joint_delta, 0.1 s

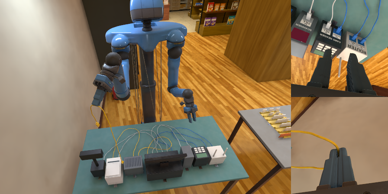R joints 1 68 98 -25 -110 92, 706 -314 752, 73 -41 -55, 52 -20 83, 3. L joints 8 -3 129 -5 -97 8, 477 287 273, 45 14 -88, -30 95 0, 28. Torso joints 835. Base. Camera 1226 -125 1195, -76 5 -64, 11 99 -5

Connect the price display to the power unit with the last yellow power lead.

R496506497487483481497 L501500500500500500500 B500500500
